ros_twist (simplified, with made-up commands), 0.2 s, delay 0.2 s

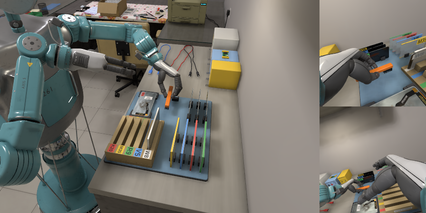R 449 -19 256, 32 80 -52, 94 -33 7, 96, tips 15 -12 123, 21 106 124, 4 106 125. L 572 124 61, 12 -50 -86, -99 -13 -7, 10, tips 17 -36 122, 23 -62 124, 5 -61 123. Base. Camera 751 -537 586, -24 72 -65, 95 31 0

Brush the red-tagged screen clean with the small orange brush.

right_twist: {linear: {x: 0.000, y: 0.000, z: 0.000}, angular: {x: 0.00, y: 0.00, z: 0.00}}
right_gripper: {position: 0.096}
right_thumb: {thumb_x: 0.000, thumb_y: 0.000, thumb_z: 0.000}
right_index: {index_x: 0.000, index_y: 0.000, index_z: 0.000}
right_middle: {middle_x: 0.000, middle_y: 0.000, middle_z: 0.000}
left_twist: {linear: {x: -0.183, y: 0.059, z: 0.005}, angular: {x: 0.00, y: 0.00, z: 0.00}}
left_gripper: {position: 0.000}
left_thumb: {thumb_x: 0.000, thumb_y: 0.000, thumb_z: 0.000}
left_index: {index_x: 0.000, index_y: 0.000, index_z: 0.000}
left_middle: {middle_x: 0.000, middle_y: 0.000, middle_z: 0.000}
cmd_vel: {linear: {x: 0.000, y: 0.000}, angular: {z: 0.00}}
